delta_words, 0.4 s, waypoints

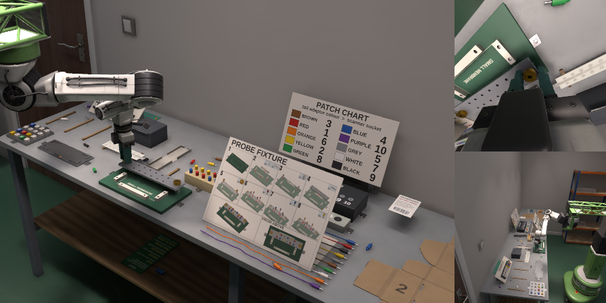R -366 1009 1733, 0 100 0, -50 0 87, 33. Base. Camera 1079, 1 49 87, 100 -3 0

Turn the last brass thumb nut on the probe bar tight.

R right 0 ccw 56 B500500500
